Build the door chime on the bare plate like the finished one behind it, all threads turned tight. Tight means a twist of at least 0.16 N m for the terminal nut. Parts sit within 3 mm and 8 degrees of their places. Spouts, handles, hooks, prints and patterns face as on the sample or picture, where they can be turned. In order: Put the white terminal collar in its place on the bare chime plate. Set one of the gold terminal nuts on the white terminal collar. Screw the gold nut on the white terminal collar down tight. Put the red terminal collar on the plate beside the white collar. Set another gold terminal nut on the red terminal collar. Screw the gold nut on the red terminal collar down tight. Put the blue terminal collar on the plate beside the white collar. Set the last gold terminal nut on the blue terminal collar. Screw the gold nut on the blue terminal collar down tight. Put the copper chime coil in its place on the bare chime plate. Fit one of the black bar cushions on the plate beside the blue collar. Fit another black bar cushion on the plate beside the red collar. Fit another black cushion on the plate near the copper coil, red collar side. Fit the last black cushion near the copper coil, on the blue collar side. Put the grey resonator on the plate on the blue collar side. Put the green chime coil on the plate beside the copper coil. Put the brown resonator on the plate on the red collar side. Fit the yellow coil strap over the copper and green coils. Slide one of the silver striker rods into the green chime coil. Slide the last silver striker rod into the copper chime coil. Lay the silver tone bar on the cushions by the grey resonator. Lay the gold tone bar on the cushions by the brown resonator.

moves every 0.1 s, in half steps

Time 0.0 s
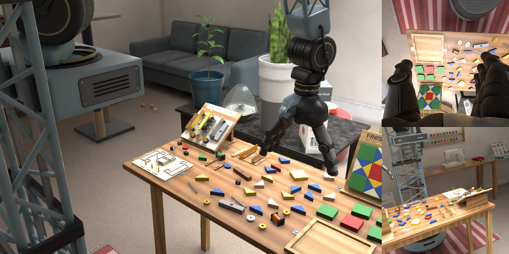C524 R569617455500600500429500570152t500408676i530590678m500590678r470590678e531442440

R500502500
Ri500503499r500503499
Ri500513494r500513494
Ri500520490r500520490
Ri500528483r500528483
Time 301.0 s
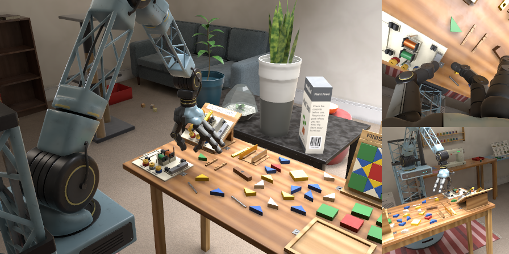C524 R500663559501600500597498476028t500473676i530622659m500524678r470625657e461513489

R622514462499440493500
R622520462501440492500e572510462
R622524462503440493500
R622524462503440493500
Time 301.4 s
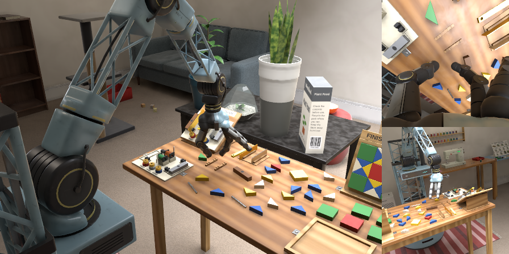C524 R524666552506600501598494518028t500473676i530625657m500524678r470625657e477517483

R612526464503444493500
R596526470502448495500
R570530476502462496500
R545534487
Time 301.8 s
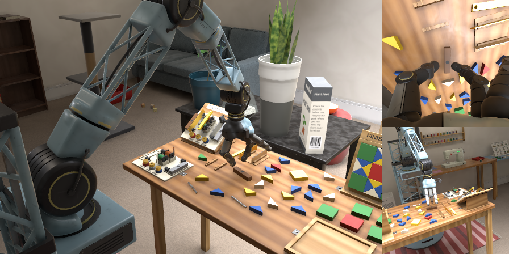C524 R544671546508600505586491551028t500473676i530625657m500524678r470625657e491522477

R520534494501496498500
hold
hold
hold
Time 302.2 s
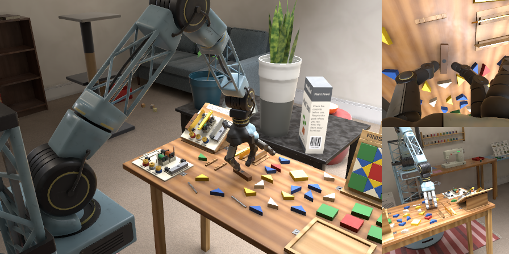C524 R547675545508599506584490553028t500473676i530625657m500524678r470625657e494525477

hold
R497518501
R497532501498500499500
R497538501
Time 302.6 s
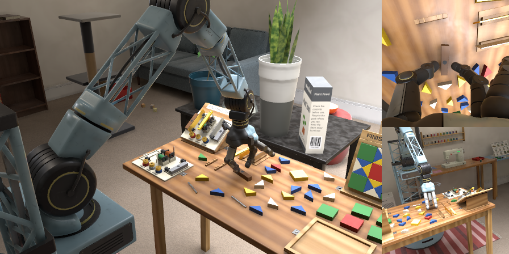C524 R546678545508600505584490553028t500473676i530625657m500524678r470625657e494526479

R499530502
R500518500
R500510500
hold
